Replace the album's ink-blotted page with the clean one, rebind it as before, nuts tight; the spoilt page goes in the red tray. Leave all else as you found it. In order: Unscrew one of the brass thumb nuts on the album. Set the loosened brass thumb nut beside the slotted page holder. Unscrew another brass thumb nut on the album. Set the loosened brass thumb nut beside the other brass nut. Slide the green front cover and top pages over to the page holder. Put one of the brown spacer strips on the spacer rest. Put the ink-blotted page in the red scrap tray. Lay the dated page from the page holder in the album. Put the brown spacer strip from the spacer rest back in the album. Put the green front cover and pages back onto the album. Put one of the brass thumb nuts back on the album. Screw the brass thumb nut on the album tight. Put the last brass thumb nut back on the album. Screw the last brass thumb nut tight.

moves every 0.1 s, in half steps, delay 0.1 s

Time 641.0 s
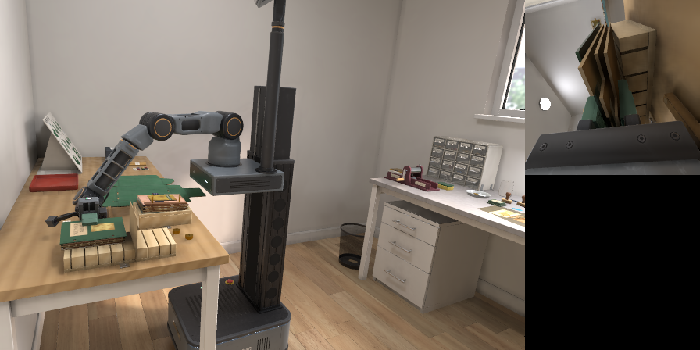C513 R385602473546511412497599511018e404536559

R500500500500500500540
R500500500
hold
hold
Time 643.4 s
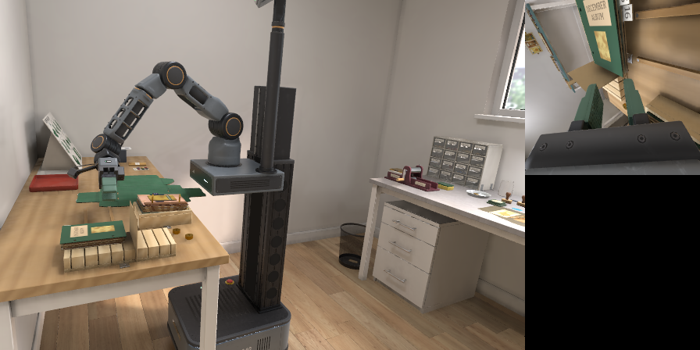C513 R390586502533570436468572562031e416486572

R543492536545500523500
R542490538545500523500
R541490539544500522500
R539490538544500522500
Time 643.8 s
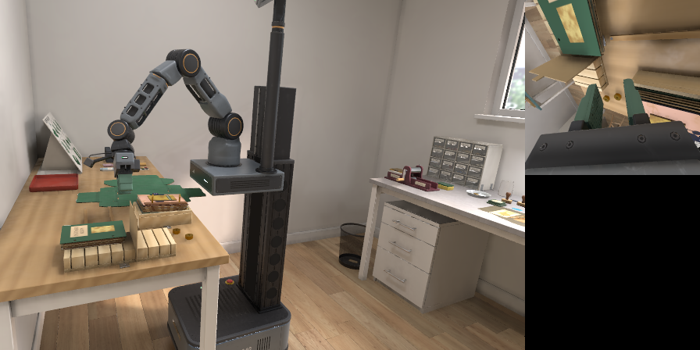C513 R398584510519590462459543580031e428476574

R541490539546500521500
R542492540545502520500
R542498538539502518500
R539516531525500513500
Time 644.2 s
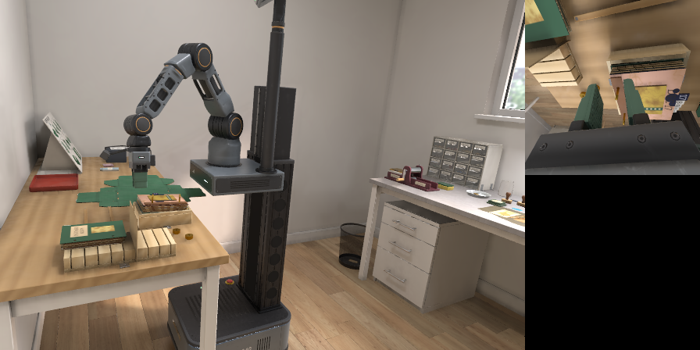C513 R407582519504600492455509589031e437472574

R535528523513500507500
R521522512
R506508505
hold
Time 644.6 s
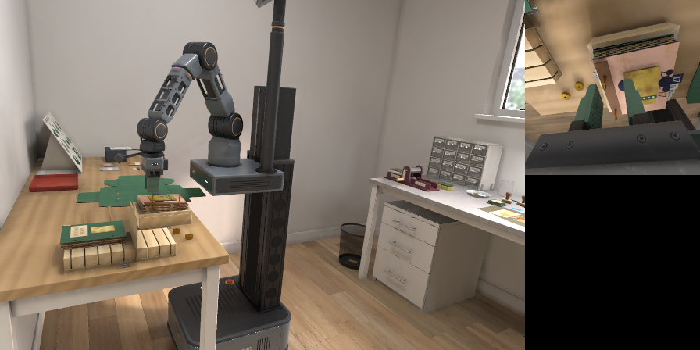C513 R413586523500600500455500589031e439472573

R500500500
R501502498
R501514498
R501526498
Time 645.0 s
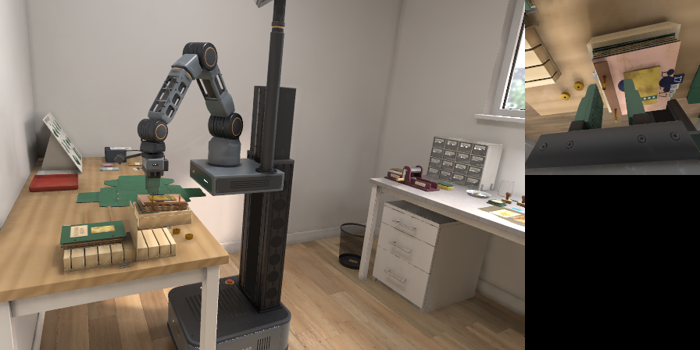C513 R413587523500600500455500589031e439473572

R501532498
R498528499
R499518502
R498508503
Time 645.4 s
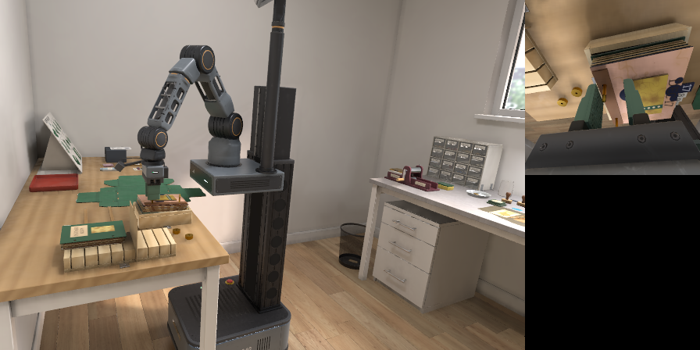C513 R413593522500600500455500589031e437476569

R499504504
R499502504
R499500504
R498498503
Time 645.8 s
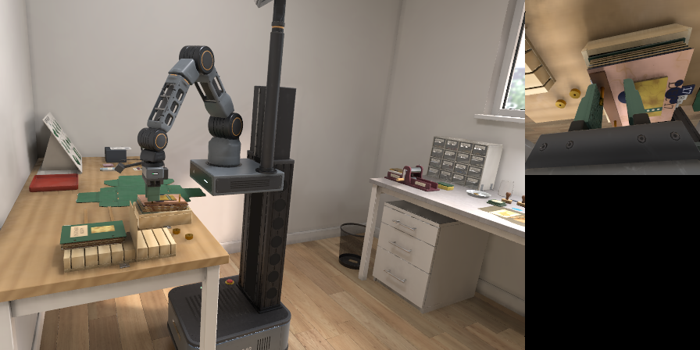C513 R413593523500600500455500589031e437476569

R498498503
R499500502
hold
hold
R520496502
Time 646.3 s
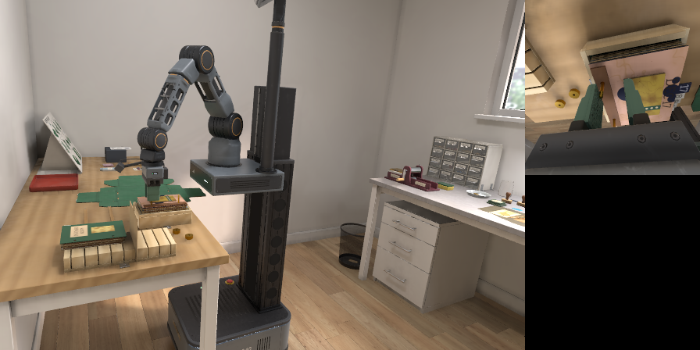C513 R412593523500600500455500589031e437476569

R542494503
R551492505
R544494507
R526496509
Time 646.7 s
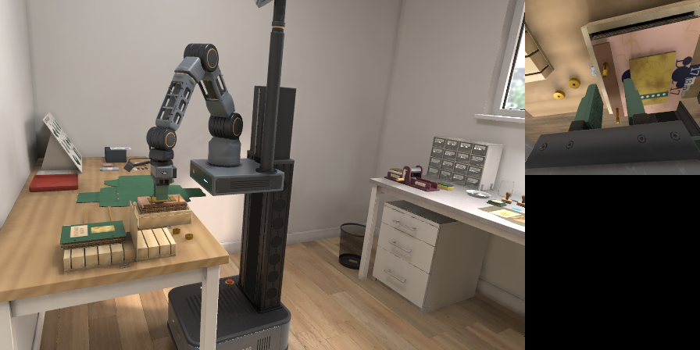C513 R421592525500600500455500589031e441473570

R509498504
hold
hold
R500516500
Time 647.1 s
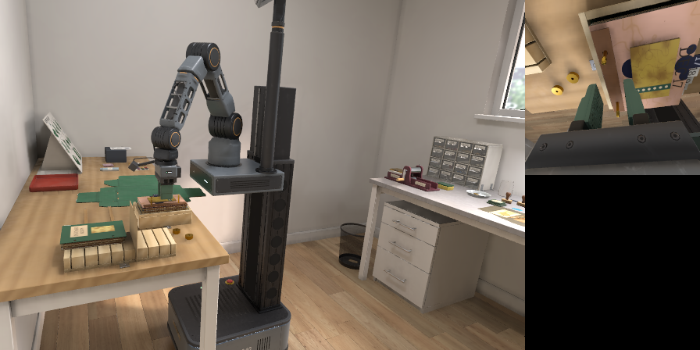C513 R423592525500600500455500589031e442472571

R500532500500498500500
R500534500
R500524500500500500469
R500514500
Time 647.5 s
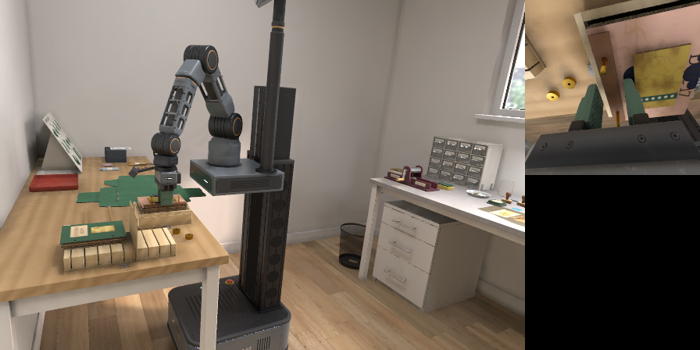C513 R423598525500600500454500589031e441476567

hold
R500502500
hold
hold
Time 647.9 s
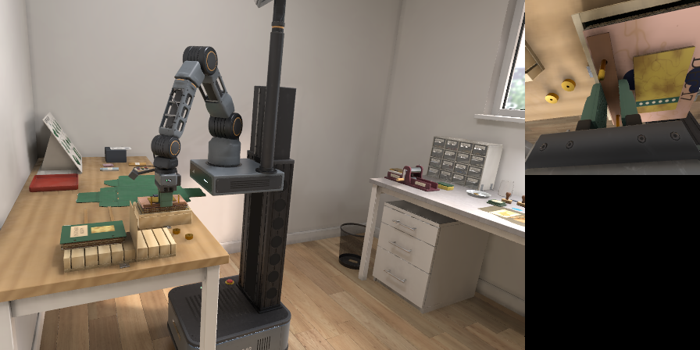C513 R423599525500600500454500589019e440476566

hold
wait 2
R500484500
R500466500
R502456501
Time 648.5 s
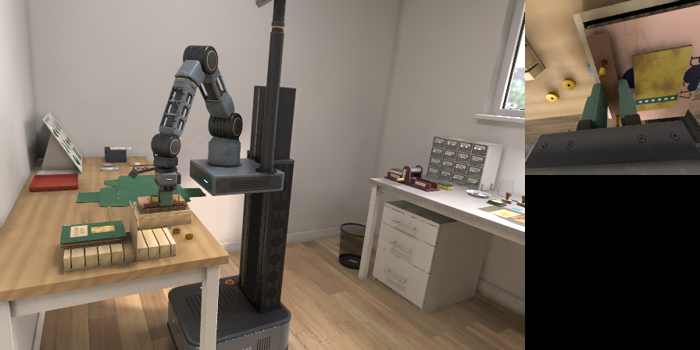C513 R423595525500600500454500589019e441474569

R497456500
R475462497
R449470492
R421486490
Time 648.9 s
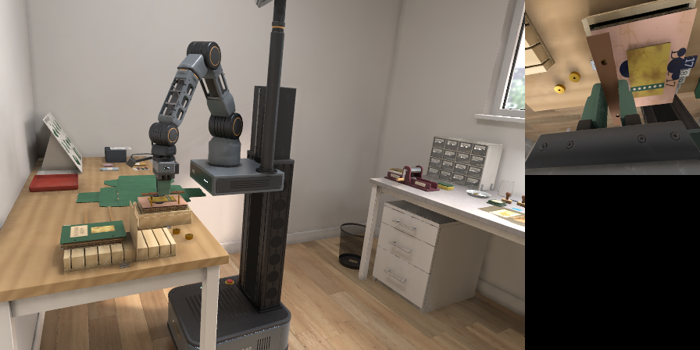C513 R418587524500600500454500589019e441471573

R405498488
R396504487
R397504485
R399504486
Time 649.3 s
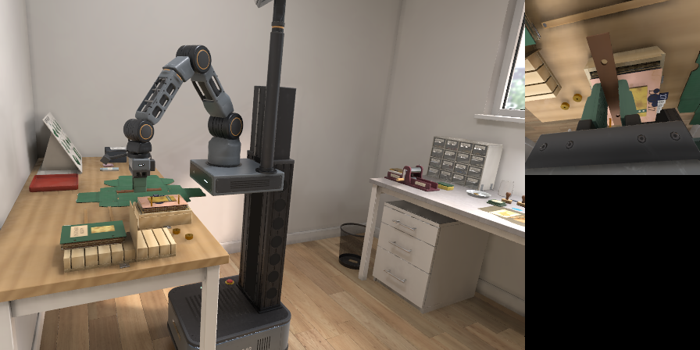C513 R397587521501600500454500589019e431477571

R399506486
R403520487
R414540489
R441568492
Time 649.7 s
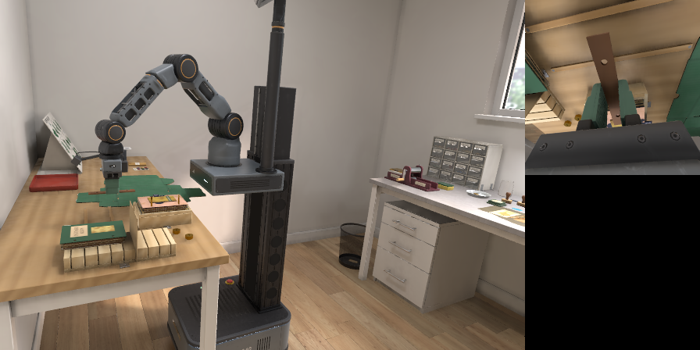C513 R376592518501600500454500589019e419487567

R471586496
R491586499
R498574499
R501552498
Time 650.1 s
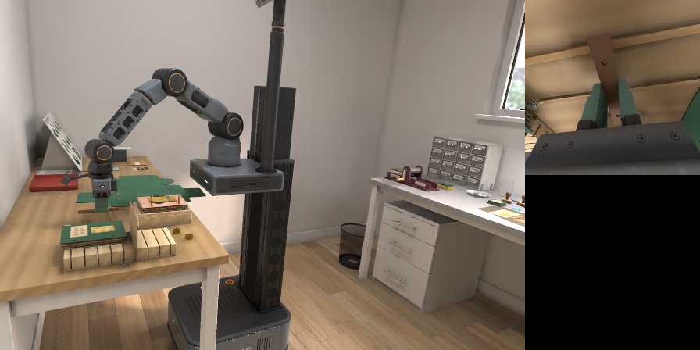C513 R372609518500600500454500589019e413499563

R503534500
R503516500
R500506500
hold
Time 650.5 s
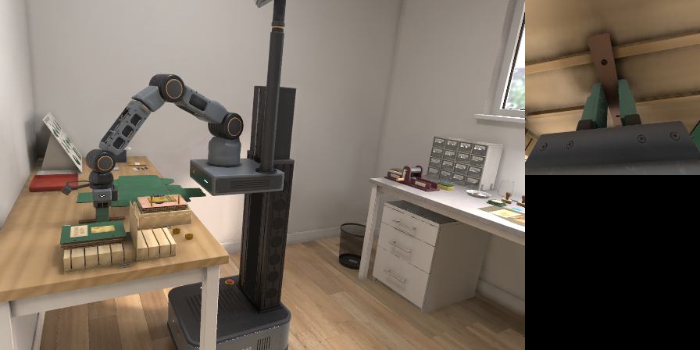C513 R373614518500600500454500589019e412502561

hold
R500502500
R500504500500500500517
hold
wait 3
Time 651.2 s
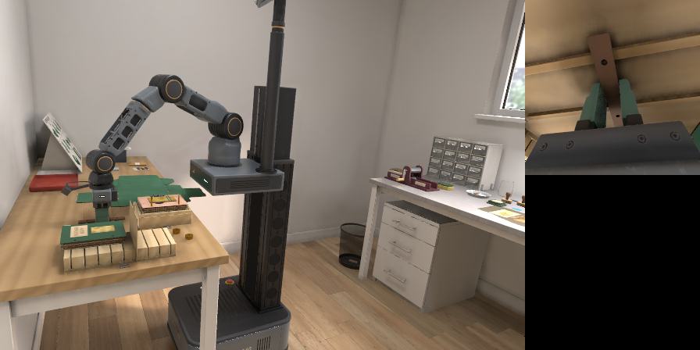C513 R373614518500600500454500589030e412503561

hold
R500494500500500500533
R500470500
R502442501
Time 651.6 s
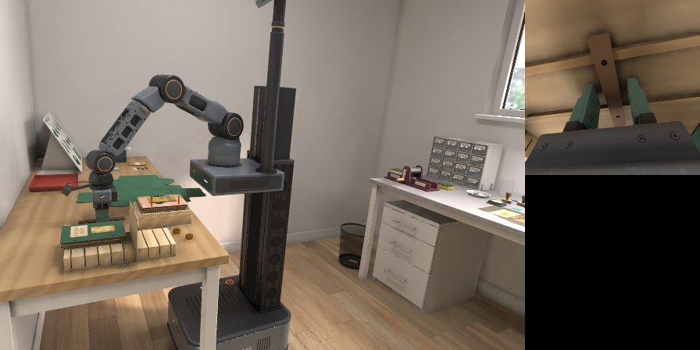C513 R373613518500600500454500589049e413501562

R502416501
R508406503499500502500
R525410510497500508500
R546424521493500513500
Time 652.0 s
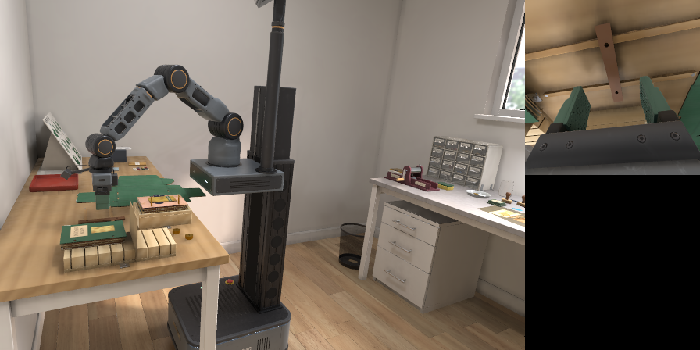C513 R374596518499600499454500589069e419488567

R567450531490500520500
R579474537488500523500
R587490541488500526500
R584494541488502526500
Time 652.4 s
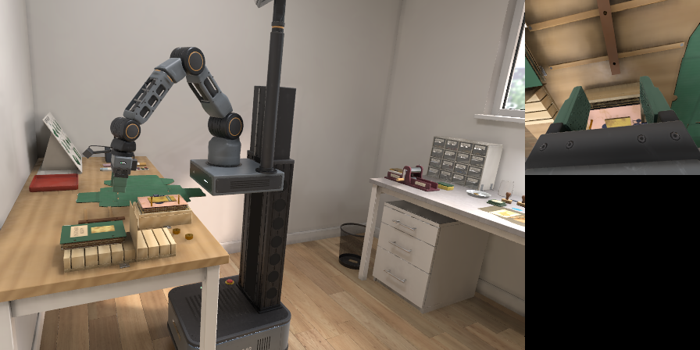C513 R388586525483598491454500589069e433473576

R574496534489502522500
R562496527492500519500
R553498526493500517500
R551500525491500516500
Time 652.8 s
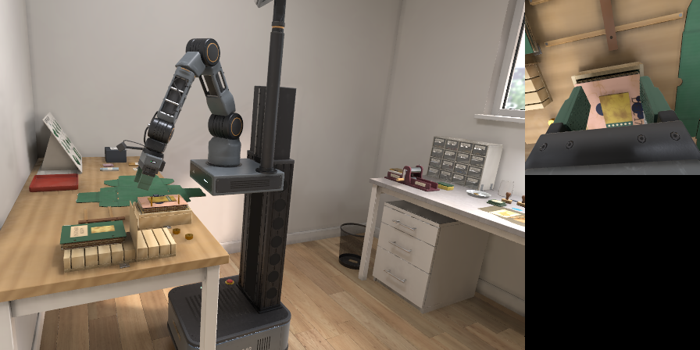C513 R403585532468593484454499589069e443466581

R551504522491502516500
R551506522491502516500
R542514518492500514500
R526532512494500508500
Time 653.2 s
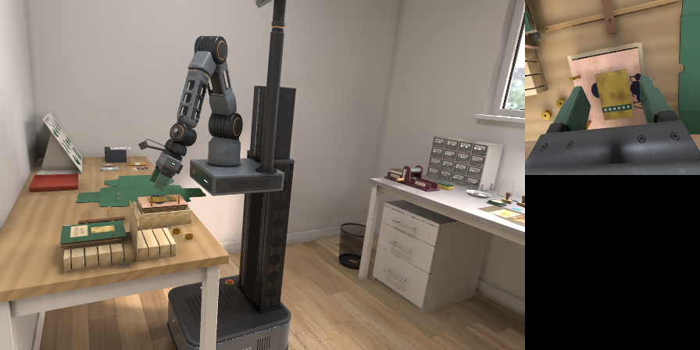C513 R414586538458588479454499589069e449465581

R512534504
R504520501
hold
hold
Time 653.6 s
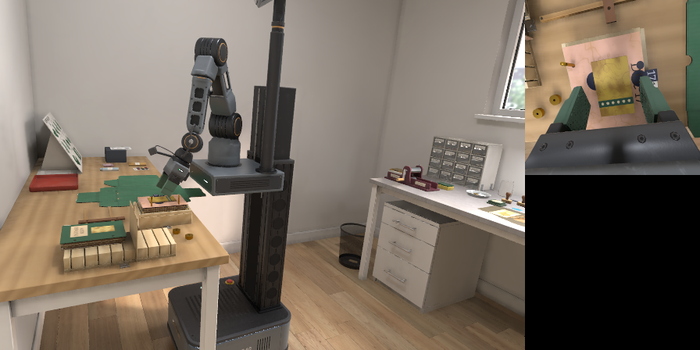C513 R417591539456587478455500589069e448467577

hold
R501512498
R503524500500498500500
R503526500
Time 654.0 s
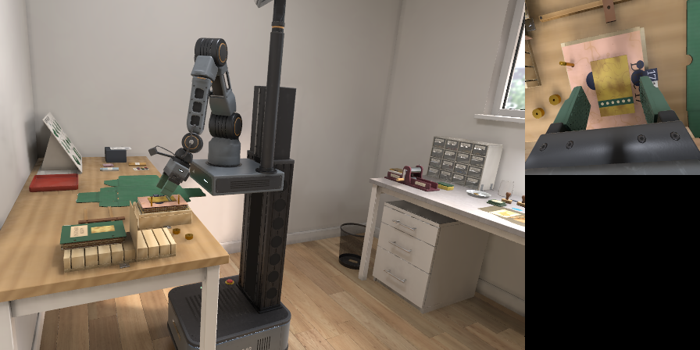C513 R417593539456587478454500589069e447469574

R502518501500500500460
R502512501500500500460
R500506500500500500460
R500502500
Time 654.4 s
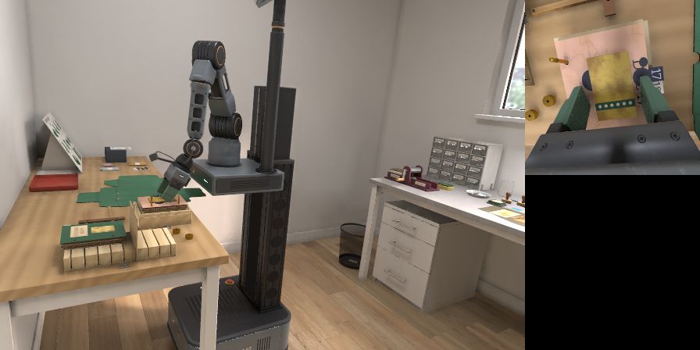C513 R418596539456587477454499589069e447471572

R500502500500500500460
R500502500500500500460
R500502500500500500490
R500502500500500500490
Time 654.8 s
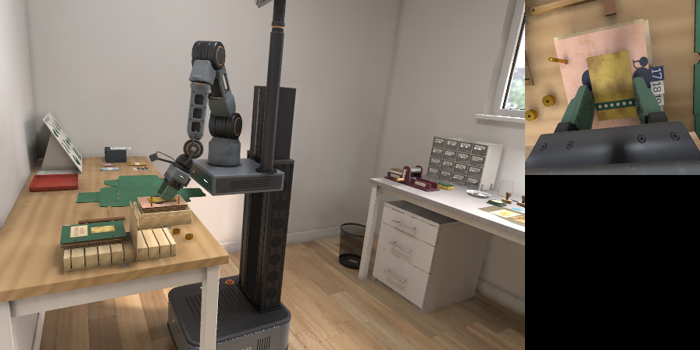C513 R418596539456587478454500589055e447471572

R500502500500500500490
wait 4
R500482500
R500464500
R502454501
R499460502
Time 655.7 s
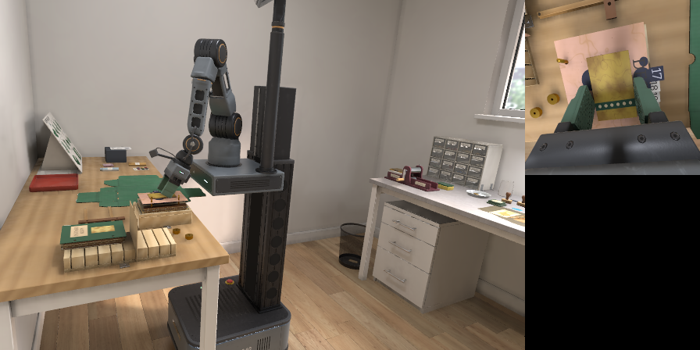C513 R418590539456587477454500589055e449467578

R500476500
R500492500
hold
hold
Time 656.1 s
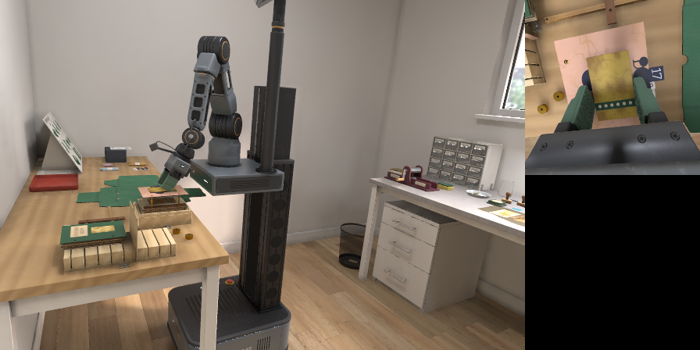C513 R418587539456587477454500589055e450465581

hold
R479480502505500494500
R459464502507502487500
R444466502505502486500
R437478501507500487500
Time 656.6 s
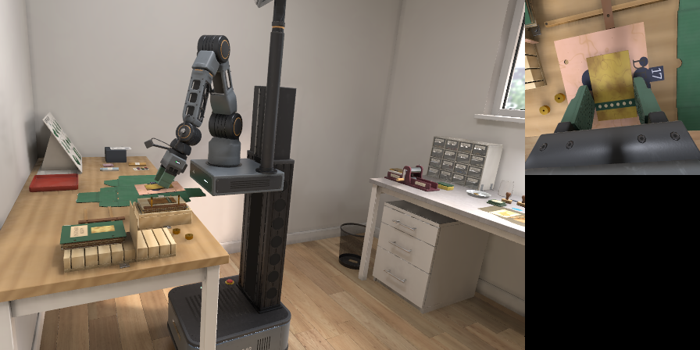C513 R412583539461590480455500589055e448463587

R430484501508498489500
R415486505507498487500
R401490510505500489500
R395500515503500492500
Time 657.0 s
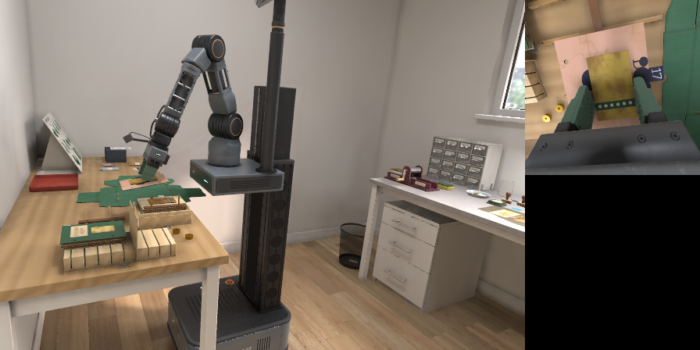C513 R396579539469594484455500589055e440464588

R393508521
R394512524502498501500
R392512526
R394514527
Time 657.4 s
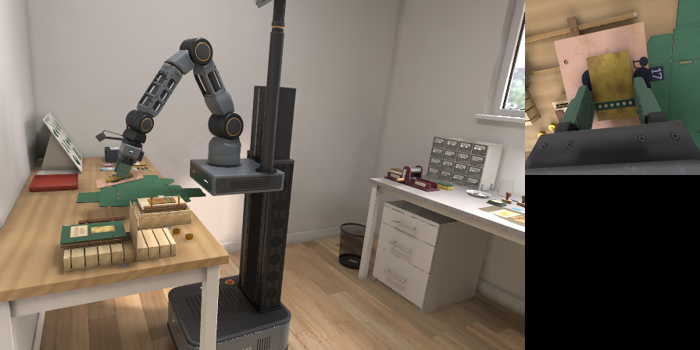C513 R373581543471594485454500589055e427470587

R394514530
R397516534499500502500
R399516538499500504500
R400518543
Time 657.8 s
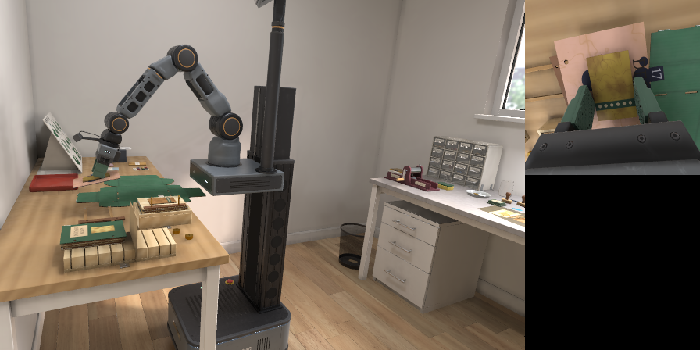C513 R350584550470594484455501589055e415477588

R403520548499498504500
R409520555498498503500
R411520562498500506500
R415522567498500506500
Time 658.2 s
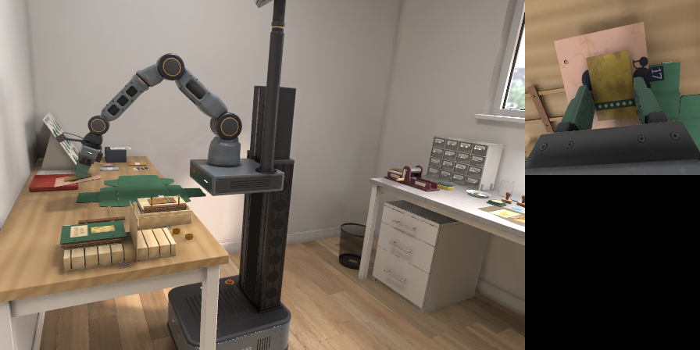C513 R330588560468593483454501589055e403486593

R420524570498500506500
R423524575498500506500
R427522578497500508500
R428522579497500508500
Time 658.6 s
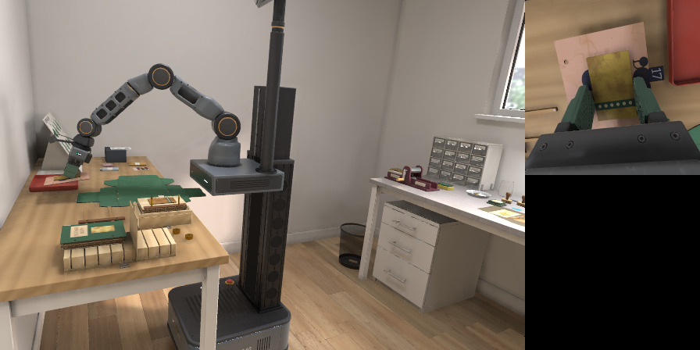C513 R312593576464591481454500589055e394496600

R428524579497500508500
R428524579498500506500
R428524579498500506500
R428522579497500508500
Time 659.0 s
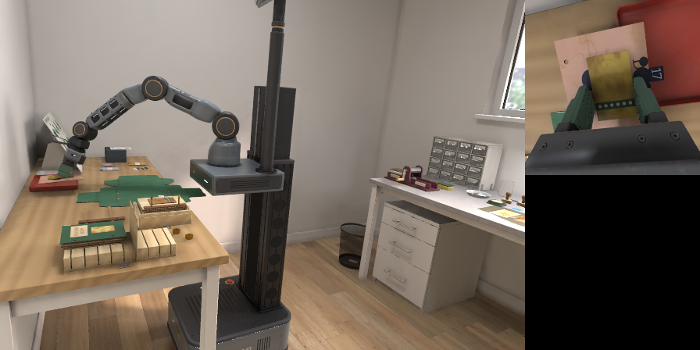C513 R297598592460589479454500589055e387509609

R432522577497500508500
R443518565498500506500
R459514547499500504500
R478508524
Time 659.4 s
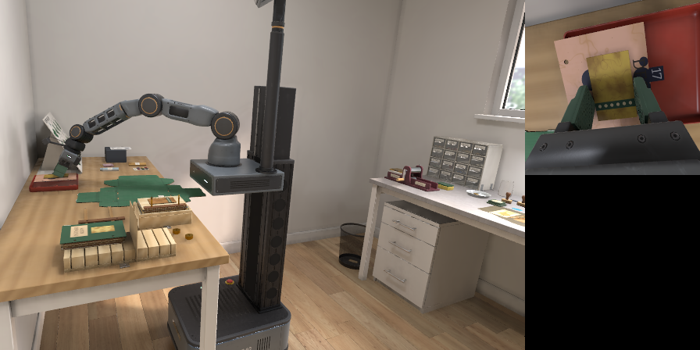C513 R283603607456587477454500589055e383527617

hold
hold
hold
R500500500
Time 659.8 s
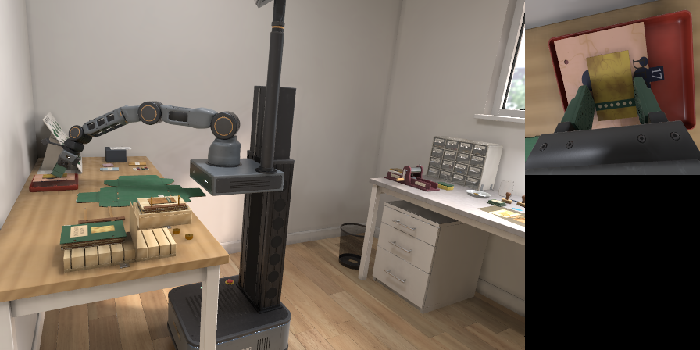C513 R281604609456587477454500589054e382529617

R500502500
R498516499
R498530499
R498534499
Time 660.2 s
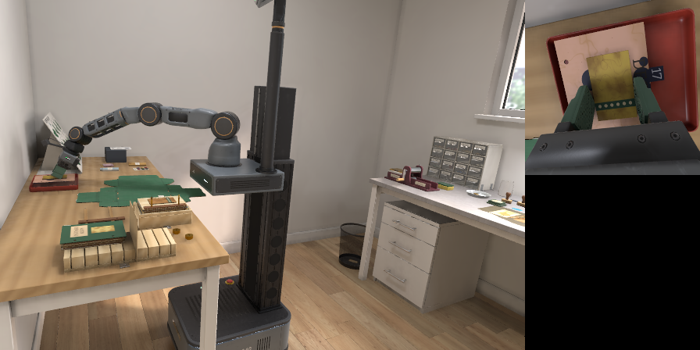C513 R281607609456587477454500589054e382532617

R500530500
R500524500
R500518500
hold
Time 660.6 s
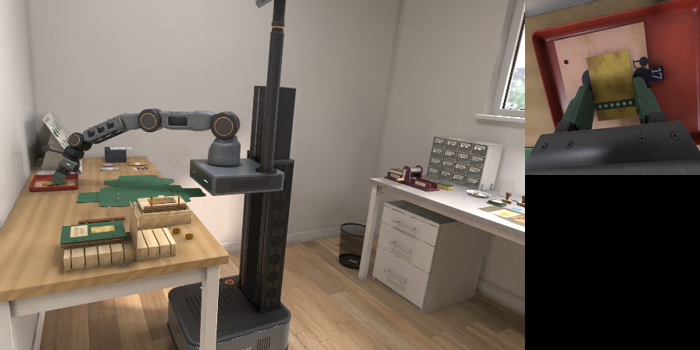C513 R281612609456587477454500589055e382537617

R500502500
hold
hold
R499502502500500500514
hold
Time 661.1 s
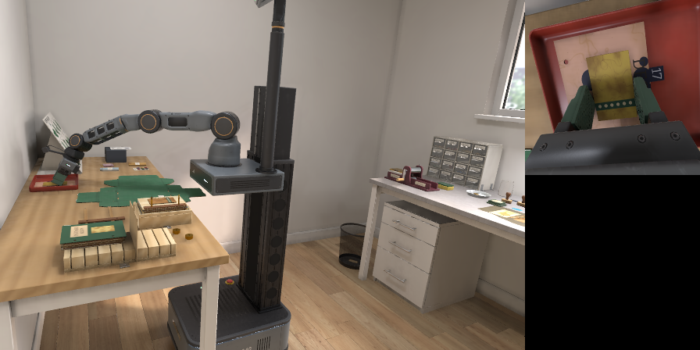C513 R281612609456587477454500589055e382538617

hold
hold
hold
hold
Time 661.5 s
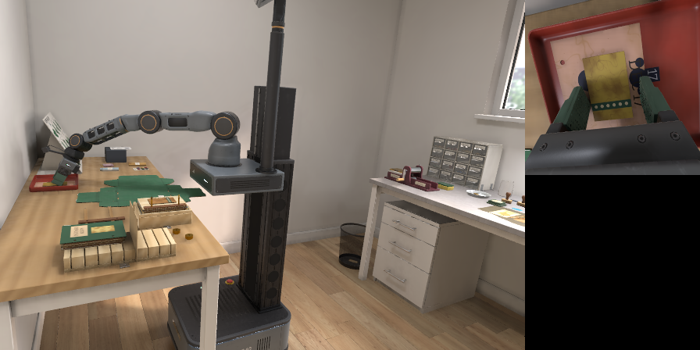C513 R281612609456587477454500589068e382538617

R502486497
R504458495
R512432484503498500460
R531428468505492496460
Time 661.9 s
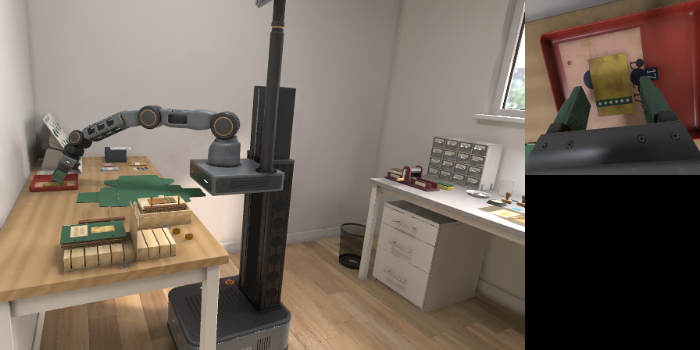C513 R282605608456587477453500589069e382528616

R550438448506488492460
R564454433508486489500
R571464426509484487460
R573468422511482485464
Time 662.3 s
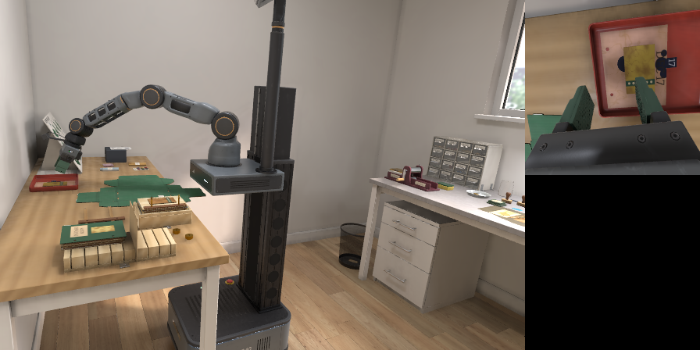C513 R295594595464591478445498583049e387508610

R575468424511482485500
R575468424509482487500
R573468422509482487500
R573468422511482488500
